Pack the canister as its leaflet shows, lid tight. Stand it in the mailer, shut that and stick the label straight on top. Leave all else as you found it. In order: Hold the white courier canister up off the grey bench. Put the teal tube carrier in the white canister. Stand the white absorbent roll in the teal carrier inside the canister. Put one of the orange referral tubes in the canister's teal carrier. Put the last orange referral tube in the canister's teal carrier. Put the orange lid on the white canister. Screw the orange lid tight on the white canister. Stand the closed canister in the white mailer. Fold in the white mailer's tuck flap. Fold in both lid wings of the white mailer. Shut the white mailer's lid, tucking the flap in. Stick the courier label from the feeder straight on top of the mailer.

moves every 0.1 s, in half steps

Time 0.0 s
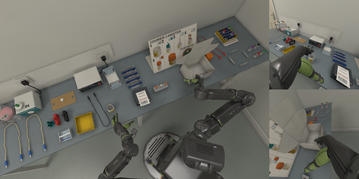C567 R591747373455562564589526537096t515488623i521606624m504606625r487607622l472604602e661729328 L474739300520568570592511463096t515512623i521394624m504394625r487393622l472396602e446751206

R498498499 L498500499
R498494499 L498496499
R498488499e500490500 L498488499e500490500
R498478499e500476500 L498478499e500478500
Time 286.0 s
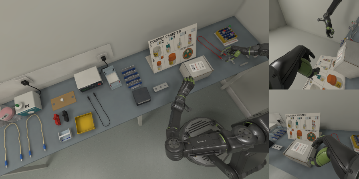C567 R656740412436571471460501592040t515519624i524574625m507575626r490540566l479539559e763723369 L582741368508543590437573471024t515480624i515426625m506457574r490460566l479461559e542702254

hold
hold
hold
hold
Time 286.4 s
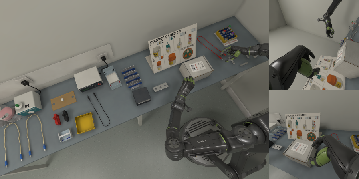C567 R656740412436571471460501592040t515519624i524574625m507575626r490540566l479539559e763723369 L582741368508543590437573471024t515480624i515426625m506457574r490460566l479461559e542702254

done
